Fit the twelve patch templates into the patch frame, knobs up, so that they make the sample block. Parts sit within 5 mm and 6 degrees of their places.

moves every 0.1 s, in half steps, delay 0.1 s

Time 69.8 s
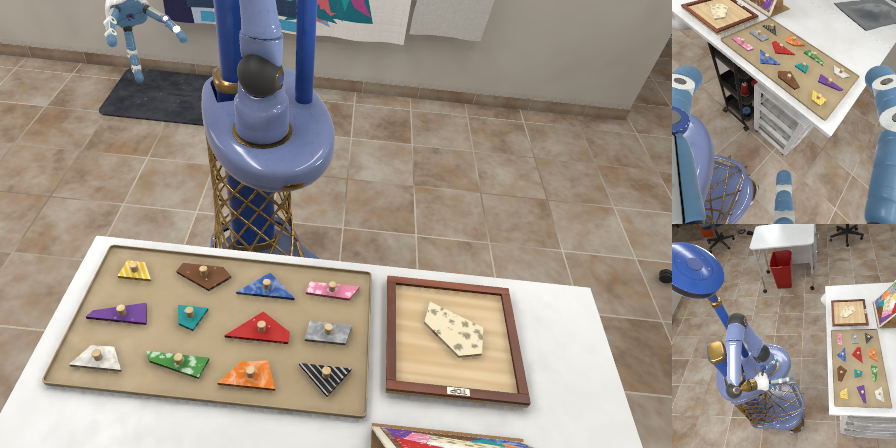C546 R414640505546545424412528463142t500418647i571541647m429541647e462587553

hold
R500498500t500506500i495497500m505497500
R500496500t500512500i490494500m510494500
Rt500511500i490494500m510494500
Rt500509499i491495499m509495499
Rt500506500i491495500m509495500
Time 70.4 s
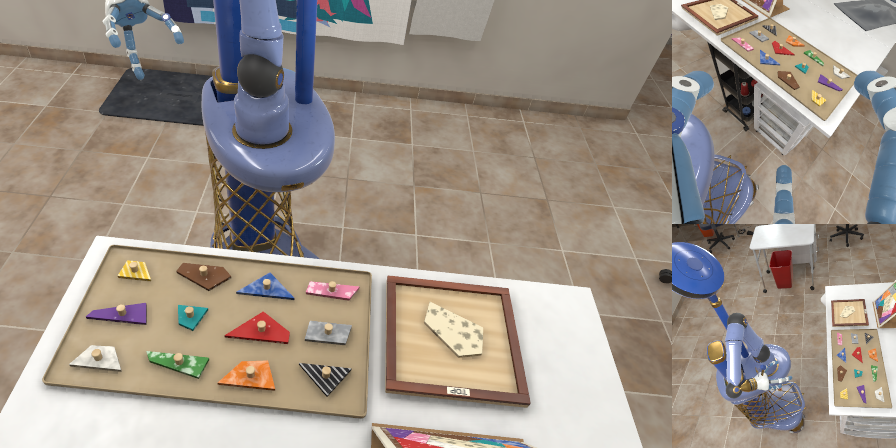C546 R414640505546545424412528463127t500429647i562536647m438536647e462587554

Rt500505500i490495500m510495500
Rt500506500i490494500m510494500
Rt500507500i490494500m510494500
Rt500508500i490494500m510494500 B504503495
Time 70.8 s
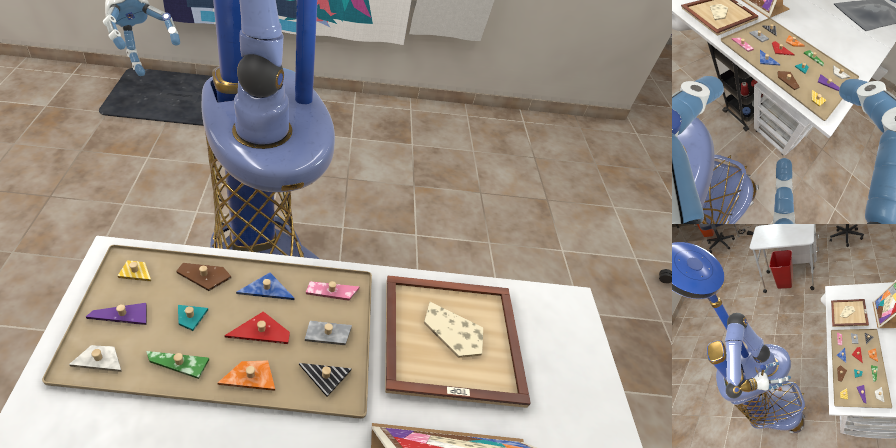C546 R414640505546545424412528463105t500436647i551530647m449530647e462587554

Rt500508500i490494500m510494500 B512509486
Rt500508500i490494500m510494500 B522516474
Rt500508500i490494500m510494500 B531522463
Rt500509500i489494500m511494500 B538527454
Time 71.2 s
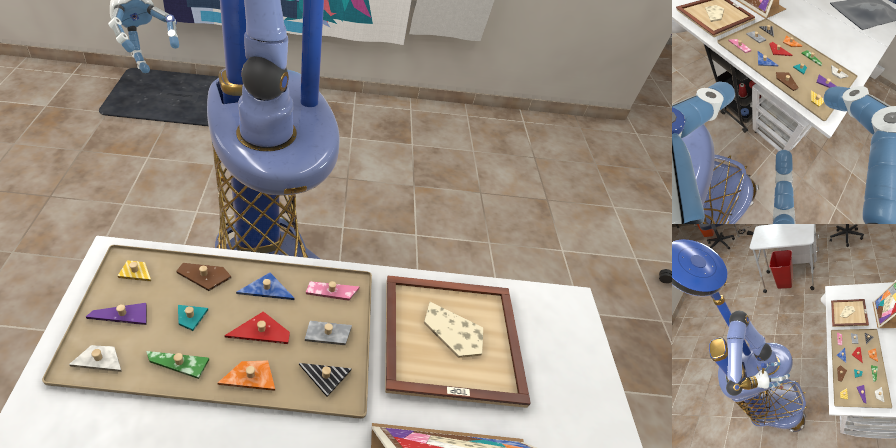C546 R416640504544545422411528465084t500444647i541524647m459524647e467587550

Rt500510500i489494500m511494500 B543530448
Rt500512500i489494500m511494500 B547532444
Rt500512500i495497500m505497500 B550534442
Rt500512500i495497500m505497500 B549533443
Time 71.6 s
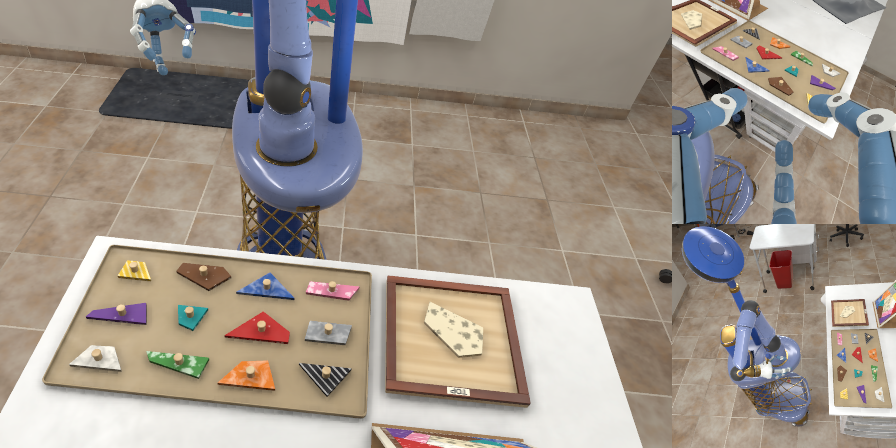C546 R427640498531545416406528481055t500457647i527516647m473516647e484587536

Rt500512500 B545531446
Rt500505498i490494497m510494497 B539527453
Rt500501500i499499500m501499500 B532523462
Rt500502499i498499499m502499499 B522517473
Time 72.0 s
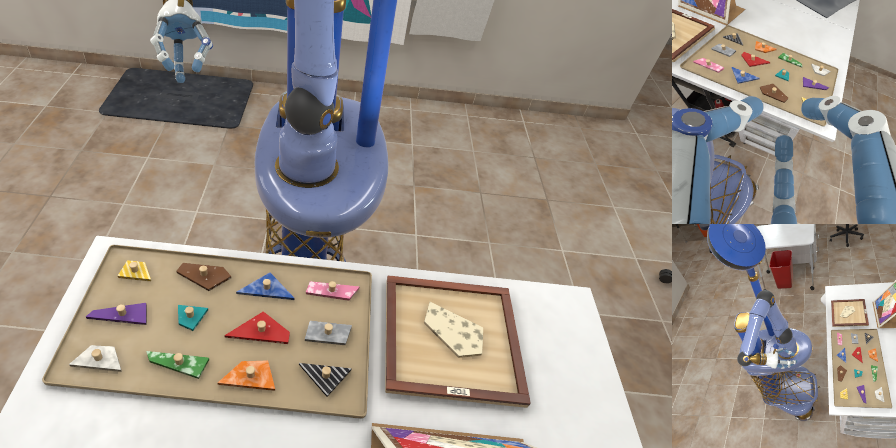C546 R435640490518545413404528495039t500470647i523513647m477513647e499587519

Rt500512497i490494495m510494495 B513509485
Rt500503501i503502501m497502501
Rt500500501
hold
